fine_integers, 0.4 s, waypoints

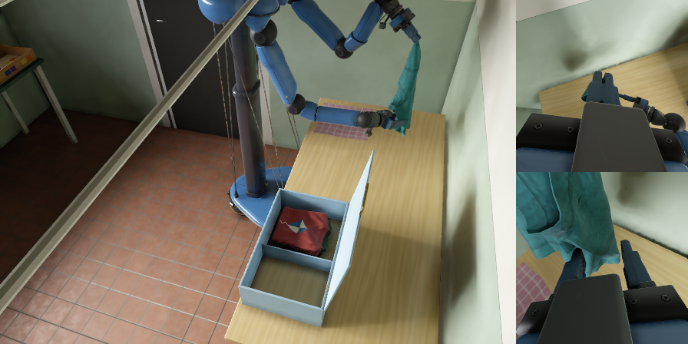R 672 -41 260, 63 68 -37, 73 -68 0, 51. L 674 27 640, 73 -23 -64, -42 -89 -16, 2. Base. Camera 651 -1688 1469, -29 65 -70, 94 35 -7
67226,-4114,25994,-20963,-9180,-14147,5141,67428,2725,64025,27148,-7137,13073,240,0,0,0

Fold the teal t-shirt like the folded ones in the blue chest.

69337,-2125,24863,-20975,-9187,-14149,5141,67443,2714,64026,27149,-7127,13082,43,1,9,1
